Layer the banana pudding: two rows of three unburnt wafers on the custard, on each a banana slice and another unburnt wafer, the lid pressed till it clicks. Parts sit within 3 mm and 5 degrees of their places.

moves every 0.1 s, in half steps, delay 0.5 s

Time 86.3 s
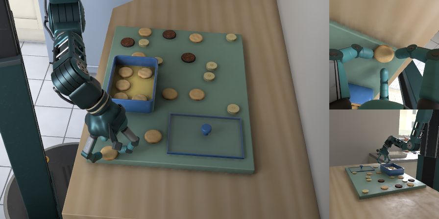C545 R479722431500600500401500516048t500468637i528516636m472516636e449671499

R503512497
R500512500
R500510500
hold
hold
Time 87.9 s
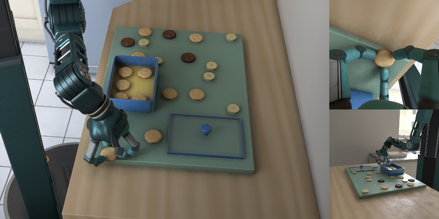C545 R480724430500600500401500516038t500473637i524514636m476514636e450671497

R502480504t500502500m503499500
R504462511t500502500i498499500m502499500
R509452533500500494500t500500501i501500502m499500502
R517452561497500487500t500504501i498499502m502499502
R523460585497500479500i498499502m502499502
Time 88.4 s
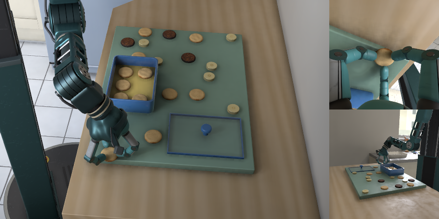C545 R480724430500600500401500516031t500476635i520512634m480512634e450671497

R523472585498500477500t500504501i497498501m503498501
R514486551t500504500i496498500m504498500
Rt500504500i496498500m504497500
Rt500504500i496498500m504497500
Rt500504500i496498500m504497500
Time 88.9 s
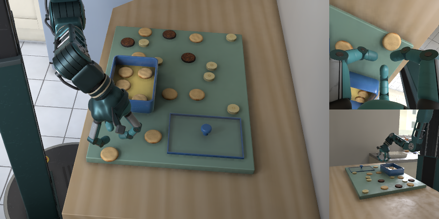C545 R483714439506600498402506516026t500478636i519511636m482511636e449672503

R500500500t500504500i496498500m504497500
Rt500504500i496498500m504497500
Rt500504500i496498500m504497500
Rt500504500i496498500m505497500
Rt500505500i496498500m505497500
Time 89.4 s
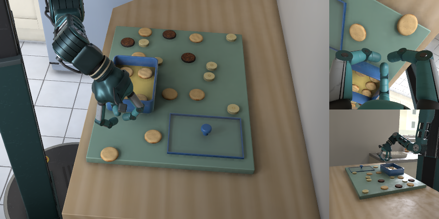C545 R485711447514599498402514516014t500485636i514508636m487507637e447674514

R500496497t500493500i506503500m493504500
R500490494499500502500t500487500i511506500m488507499
R496488483499500504500t500483500i516509500m483510499
R490494468502500507500t500482500i516509500m483510500
R484514450504500511500t500488500
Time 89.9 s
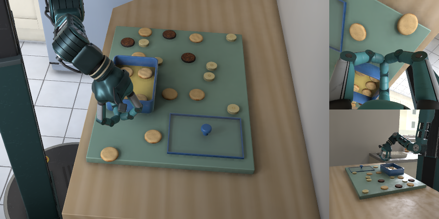C545 R485711448514599498402514516001t500491637i508505637m493504637e447674514

R480540436504500514500
R482554438501500514500
R486550449501500511500
R490536465499500507500
R494524482499500504500
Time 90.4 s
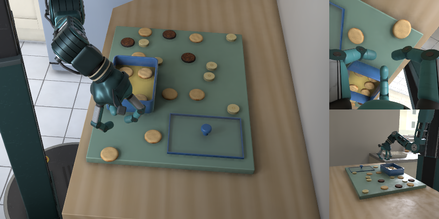C545 R484709443510599498402511517039t500472637i524514637m476514637e447674510

R497516495
hold
hold
hold
R503500497
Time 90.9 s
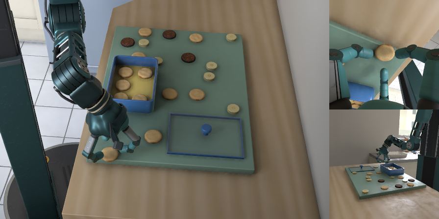C545 R480721430501600500401500517048t500468637i528516637m472516637e450671498

R504500495
R504504495
R501510498
R500510500
R500508500
hold
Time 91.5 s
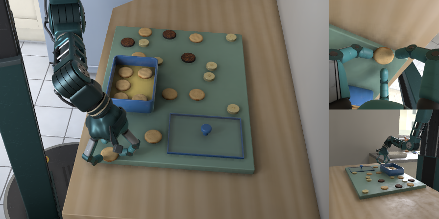C545 R480722430500600500401500517048t500468637i528516637m472516637e450671497

hold
hold
Rt500505500i496497500m504497500
hold
hold
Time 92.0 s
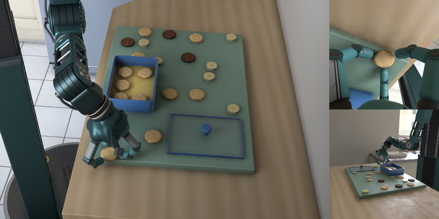C545 R480724429500600500401500517048t500468637i528516637m472516637e450670497

Rt500506500i496497500m505497500
Ri496497500m505497500
Rt500501500i496497500m502499500
Rt500500498i498499498m502499498
Rt500501498i495497497m504497497
R500500500i496498497
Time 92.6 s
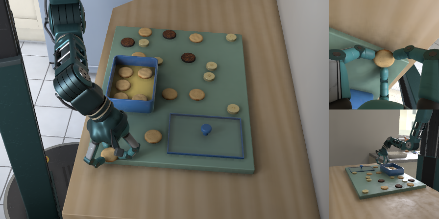C545 R480724429500600500401500517040t500472637i524514637m475514637e450670497

R500492500t500503499
R500480506
R504460511t500502500i498499500m502499500
R510452532500500494500t500502500i498499500m502499500
R517452561497500487500t500503501i498499502m502499502
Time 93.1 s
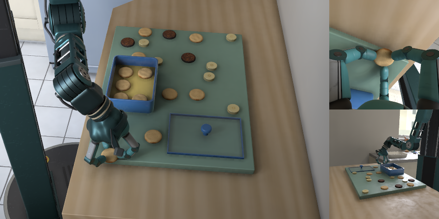C545 R480724429500600500401500517033t500474636i521512635m478512636e450670497

R522462586498500480500t500504501i498499502m502499502
R525470597497500476500t500504501i498499502m503498502
R519482571498500480500t500504501i497498501m504498501
R510494532t500504500i496498500m504497500
Rt500504500i496498500m505497500
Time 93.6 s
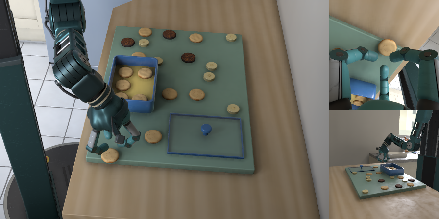C545 R481716433503600500401503517025t500478635i517510634m482510635e450671499

Rt500504500i496497500m505497500
Rt500504500i496498500m505497500
Rt500504500i496497500m505497499
Rt500504500i496497500m505497499
Rt500504500i496497500m505497500
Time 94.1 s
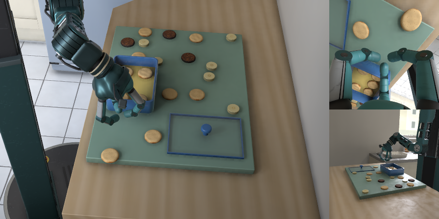C545 R486710450517599497403517516015t500484636i514508636m487508637e446674516

R500496497t500494500i506503500m492504500
R500490494500500503500t500487500i511507499m487507499
R494488482500500506500t500483500i516509499m483510499
R488494464501500508500t500483500i516509500m483510500
R484514445501500511500
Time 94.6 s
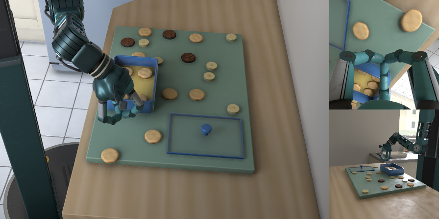C545 R486711449517599498403517516001t500490636i508505637m493504637e446674516

R480540431503500515500
R480552431503500515500
R484550442501500514500
R488538461499500510500
R493526481
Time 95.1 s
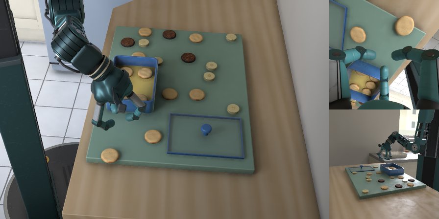C545 R485709444512599498402512516039t500472637i524514636m476514636e447674511

R497516495499500502500
hold
hold
hold
hold
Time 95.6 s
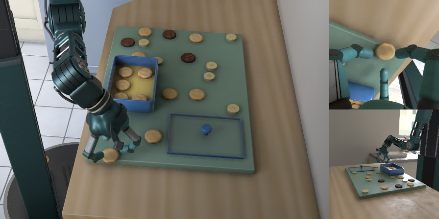C545 R480721430501600500401501516048t500468637i528516637m472516636e450671498

R502500494
R503500490
R503504490
R501510496
R501512498
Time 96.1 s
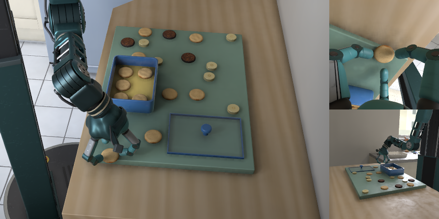C545 R480722429500600500401501516048t500468637i528516637m472516636e450671497

R502510501
hold
R499502502
Rt500502500i497499500m503498500
Rt500504500i496497500m505497500
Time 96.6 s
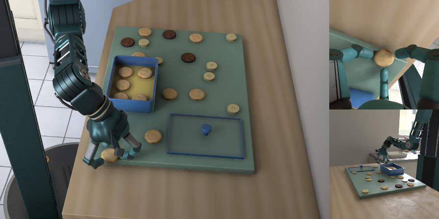C545 R480723428500600500401501516048t500468637i528516637m472516636e450670495

Rt500504500
Rt500503500i496497500m504498500
Rt500505500i496497500m504497500
Rt500505500i496497500m504498500
Rt500500499i498499499m502499499
